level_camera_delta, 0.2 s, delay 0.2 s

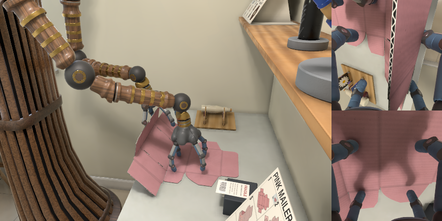R 98 700 1026, 15 99 -4, 56 -11 -82, 149, tips 0 -85 179, 84 0 179, 0 84 179, -88 -2 179. L -18 612 1241, 45 89 -9, -75 32 -57, 149, tips 0 85 179, 84 0 179, 0 -84 179, -85 0 179. Base. Camera 1490, -1 40 92, 100 2 0

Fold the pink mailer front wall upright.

R496507501500500497504t500497500i500500500m500500500r501500501 L461551510498499488499t500499500i500500500m500500500r500500500 B500500500
